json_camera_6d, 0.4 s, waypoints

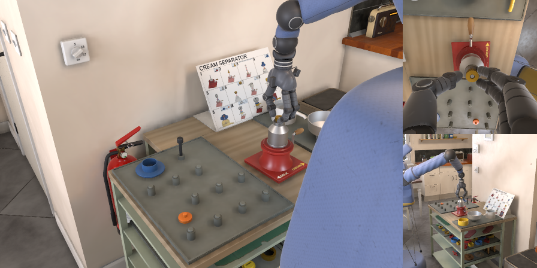R 273 -68 1346, 2 86 51, 55 41 -73, 30, tips 0 -27 176, 15 25 178, -15 25 178. Base. Camera 849, -3 -86 -51
{"arm": {"position": [0.273, -0.068, 1.346], "rotation": [0.836, -0.292, 0.463, 0.548, 0.414, -0.727], "gripper": 0.030, "thumb": [0.000, -0.027, 0.176], "index": [0.015, 0.025, 0.178], "middle": [-0.015, 0.025, 0.178]}, "base": [0.000, 0.000, 0.000]}

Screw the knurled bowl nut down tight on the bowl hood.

{"arm": {"position": [0.272, -0.067, 1.343], "rotation": [0.193, -0.503, 0.842, 0.981, 0.080, -0.177], "gripper": 0.030, "thumb": [0.000, -0.027, 0.176], "index": [0.015, 0.025, 0.178], "middle": [-0.015, 0.025, 0.178]}, "base": [0.000, 0.000, 0.000]}
